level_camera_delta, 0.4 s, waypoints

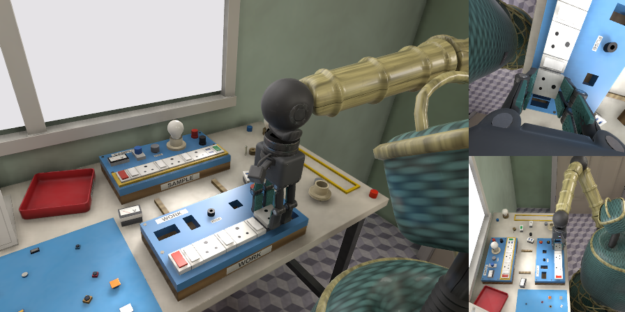R 99 430 504, 0 100 1, -57 -1 82, 44. Camera 509, 3 52 85, 100 -5 0

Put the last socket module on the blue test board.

R500518501500500500491
